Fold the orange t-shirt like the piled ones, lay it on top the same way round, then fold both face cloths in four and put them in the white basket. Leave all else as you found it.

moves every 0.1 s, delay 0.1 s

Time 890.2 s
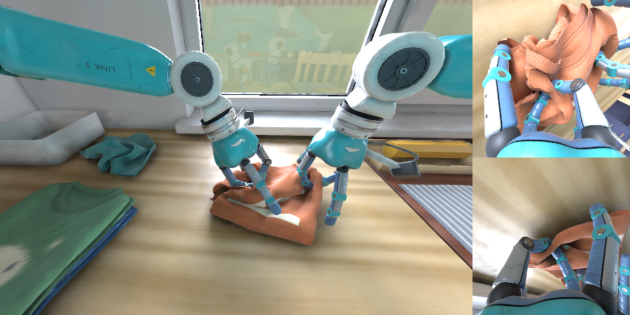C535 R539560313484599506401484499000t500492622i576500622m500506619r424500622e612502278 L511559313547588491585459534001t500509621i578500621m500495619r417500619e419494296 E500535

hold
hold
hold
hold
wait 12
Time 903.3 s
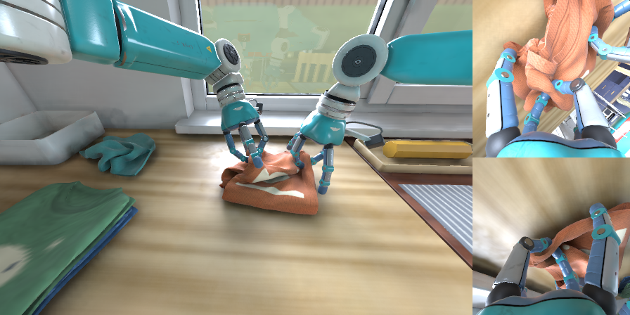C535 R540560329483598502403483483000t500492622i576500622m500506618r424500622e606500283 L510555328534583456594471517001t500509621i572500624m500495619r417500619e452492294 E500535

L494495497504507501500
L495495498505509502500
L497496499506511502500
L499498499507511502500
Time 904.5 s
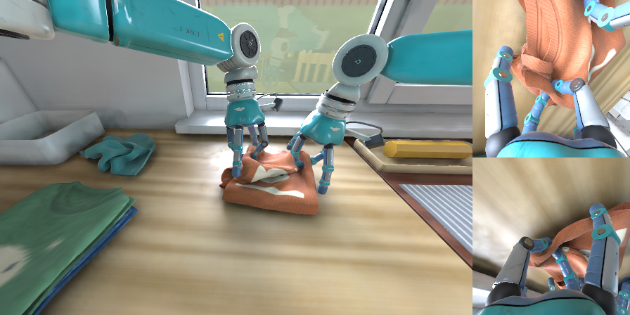C535 R540560329483598502403483483000t500492622i576500622m500506618r424500622e606500283 L508555330513595473592478467001t500509621i575500622m500495619r417500619e449488296 E500535

L503504506508510500500
L504504506507509500500
L504504505506508501500
L503503504505506501500
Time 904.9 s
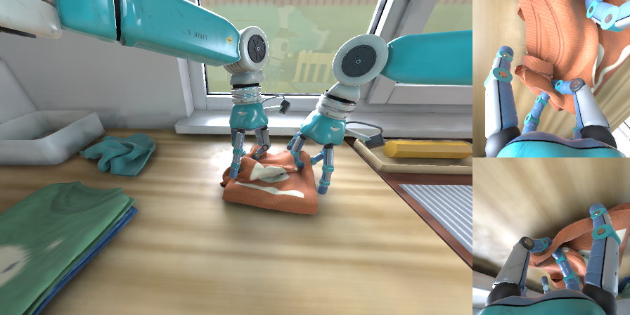C535 R540560329483598502403483483000t500492622i576500622m500506618r424500622e606500283 L509557333509598482586483453001t500509621i575500622m500495619r417500619e451487296 E500535

L502502502504505500500
L501500501
hold
hold
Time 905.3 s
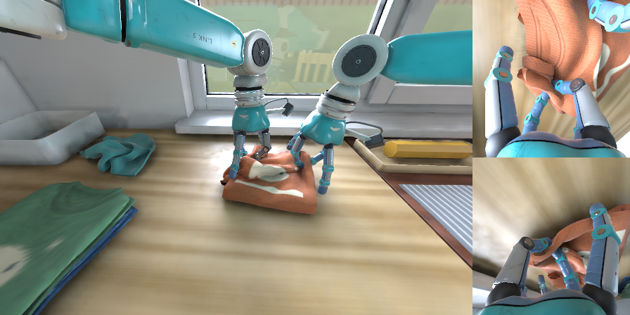C535 R540560329483598502403483483000t500492622i576500622m500506618r424500622e606500283 L510559334508599486584486447001t500509621i575500622m500495619r417500619e453487295 E500535

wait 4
L500500500501500501500
Lm500522483
L500500499501500501500t500484489m500521484
L500500500501500501500t500486491m500518487
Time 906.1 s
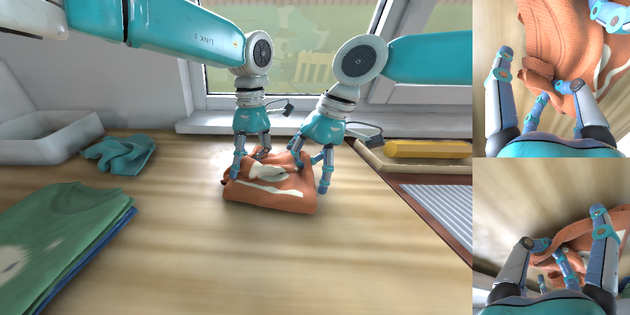C535 R540560329483598502403483483000t500492622i576500622m500506618r424500622e606500283 L510559334507599487584487447001t500509621i575500622m500495619r417500619e454488295 E500535

L500501500501500501500t500490494m500513491
L500501499501500501500t500491495m500511493r497500498
L499500499501500501500t500494497i506500497m500507496r496500498
L499499500501500501500t500501500i514500492m500498501r491500493
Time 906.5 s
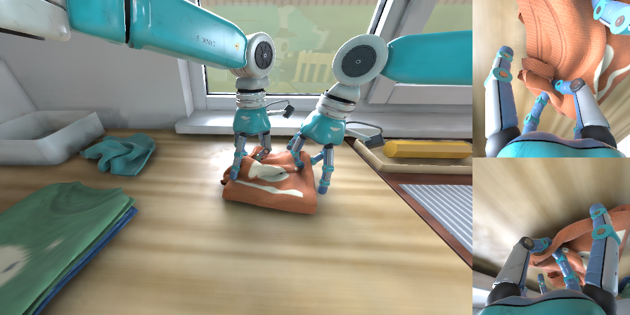C535 R540560329483598502403483483000t500492622i576500622m500506618r424500622e606500283 L510560334506599488584489447002t500509621i575500622m500495620r417500619e454488295 E500535

L499499500t500505502i514500491m500491503r493500495
L499499500t500507502i511500493m500489503r490500492
L498499500t500507502i510500492m500490503r493500494
L498499500t500507501m500494501
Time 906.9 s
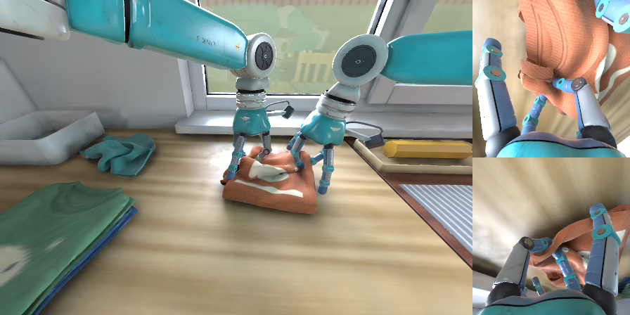C535 R540560329483598502403483483000t500492622i576500622m500506618r424500622e606500283 L510560335505599489584490447013t500514623i589500614m500488622r408500612e454488295 E500535

L499499500501500501500t500506500i505500496r497500497
L499499500t500506500m500497500r498500498
L499499500
Lt500504500m500497500
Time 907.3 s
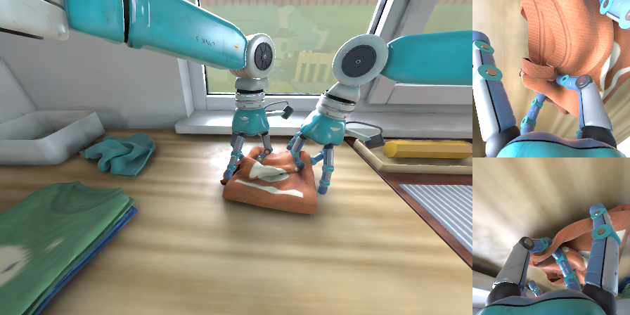C535 R540560329483598502403483483000t500492622i576500622m500506618r424500622e606500283 L509560335504599489584491447026t500521623i597500608m500482623r407500611e454487295 E500535

L499499500r498500498
L498499500t500503500m500497500
L498499500r498500498
L499499500t500503500m500497500r498500498
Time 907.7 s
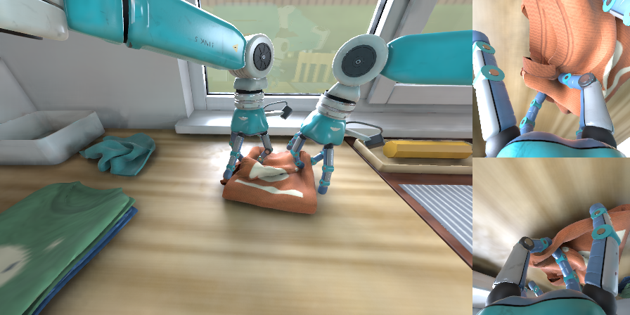C535 R540560329483598502403483483000t500492622i576500622m500506618r424500622e606500283 L508560335504599489584491447032t500524623i597500608m500479623r408500612e453488295 E500535

L499499500r498500498
L499499500t500502501m500497500r498500498
L498499500
L498499500t500502501m500497500r496500497
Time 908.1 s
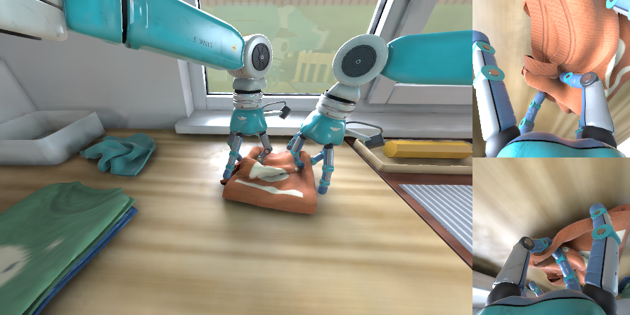C535 R540560329483598502403483483000t500492622i576500622m500506618r424500622e606500283 L508560336504599489584491447037t500527623i597500608m500476623r410500614e453488295 E500535

Lt500502500
L499499500t500503500m500497500
L499499500r497500497
L499500500t500503500m500497500r497500497
